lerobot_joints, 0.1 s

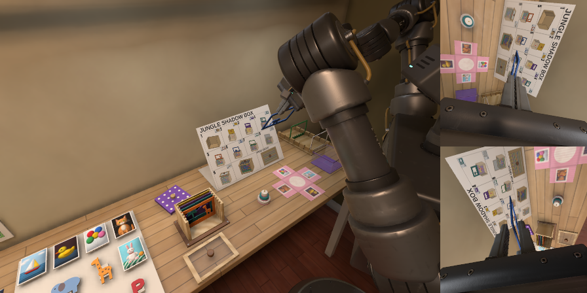R joints -15 146 59 138 -57 16 120, 427 -213 380, 58 8 -81, -79 33 -52, 18. L joints 142 -10 -94 92 -69 19 88, 455 -134 385, 48 -20 -85, 79 -33 53, 1. Torso joints 661. Base. Camera 202 577 721, 50 -67 -55, -82 -57 -5
{"right_j1.pos": -14.7, "right_j2.pos": 145.9, "right_j3.pos": 59.0, "right_j4.pos": 138.2, "right_j5.pos": -57.1, "right_j6.pos": 16.2, "right_j7.pos": 120.2, "right_grip.pos": 17, "left_j1.pos": 142.1, "left_j2.pos": -10.0, "left_j3.pos": -93.8, "left_j4.pos": 92.0, "left_j5.pos": -69.1, "left_j6.pos": 18.8, "left_j7.pos": 87.7, "left_grip.pos": 1, "t1.pos": 661.4, "forward.pos": 0.0, "left.pos": 0.0, "turn_left.pos": 0.0}

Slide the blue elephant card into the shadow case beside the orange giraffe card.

{"right_j1.pos": -11.3, "right_j2.pos": 143.7, "right_j3.pos": 59.2, "right_j4.pos": 138.7, "right_j5.pos": -57.9, "right_j6.pos": 19.7, "right_j7.pos": 119.0, "right_grip.pos": 17, "left_j1.pos": 141.6, "left_j2.pos": -8.0, "left_j3.pos": -94.1, "left_j4.pos": 93.2, "left_j5.pos": -69.3, "left_j6.pos": 19.1, "left_j7.pos": 86.7, "left_grip.pos": 0, "t1.pos": 661.4, "forward.pos": 0.0, "left.pos": 0.0, "turn_left.pos": 0.0}
